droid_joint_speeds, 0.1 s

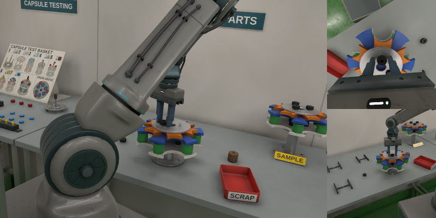R joints 32 39 60 107 -40 58 -121, 531 103 152, 0 1 -100, 23 97 1, 36. Torso joints 550. Base. Camera -242 -330 476, 83 47 -30, 52 -85 8

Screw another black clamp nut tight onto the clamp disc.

[-0.01, 0.00, -0.01, 0.00, 0.00, 0.00, 0.01, 0.67, 0.000, 0.000, 0.000, 0.00]
